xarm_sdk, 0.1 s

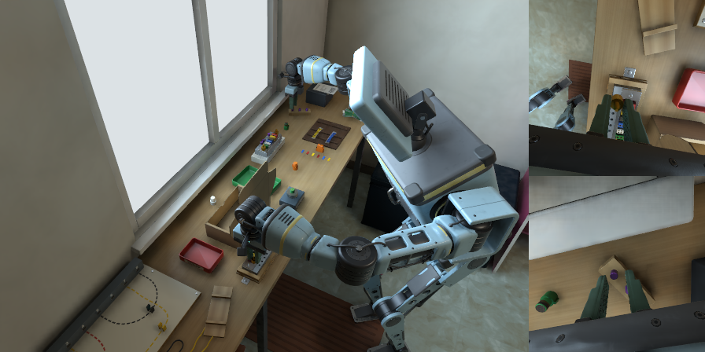R 234 -852 832, 0 -1 -100, -66 -75 0, 25. L 624 67 898, -2 0 -100, 71 -70 -1, 18. Base. Camera 756 835 1941, -16 -73 -67, -97 22 -1
right.set_servo_cartesian([234.0, -851.8, 832.2, 179.9, -0.4, -41.2])
right.set_gripper_position(196)
left.set_servo_cartesian([623.8, 67.3, 898.2, -179.4, 0.6, 45.6])
left.set_gripper_position(138)
base.move(0.0, 0.0, 0.0)

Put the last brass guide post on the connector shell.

right.set_servo_cartesian([234.1, -851.7, 832.4, 179.8, -0.5, -41.2])
left.set_servo_cartesian([626.6, 47.4, 887.2, -179.6, 0.2, 52.6])
left.set_gripper_position(0)
base.move(0.1, 0.1, 0.0)
